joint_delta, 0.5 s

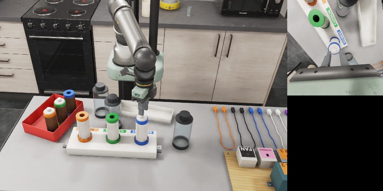R joints 4 42 29 70 -20 73 -43, 648 130 206, 0 0 -100, -92 39 0, 26. Torso joints 579. Base. Camera 1514 161 911, -81 -3 -59, -5 100 2

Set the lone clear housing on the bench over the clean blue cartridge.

R411520529439479548448500
